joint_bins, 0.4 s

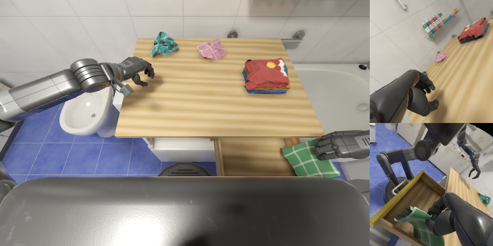R joints -46 54 58 111 108 -105 -92, 170 -465 891, 0 1 -100, -1 100 1, 0, tips 16 37 123, 21 52 125, 4 52 125, -13 47 122, -27 49 110. L joints 62 62 -72 122 41 -39 39, 478 150 923, 28 -19 -94, -77 53 -34, 24, tips 15 -27 125, 21 -66 126, 4 -66 125, -12 -67 121, -28 -69 109. Torso joints 284. Base. Head 0 62. Camera 76 -1 1353, 43 0 -90, 0 -100 0

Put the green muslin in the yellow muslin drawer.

131 126 112 117 117 137 113 0 128 128 128 128 128 128 128 128 128 128 128 128 128 128 128 128 128 128 128 128 128 128 64 128 128 128 128 128 128 128 128 128 128 128 128 128 128 128 128 128 128 128 128 128
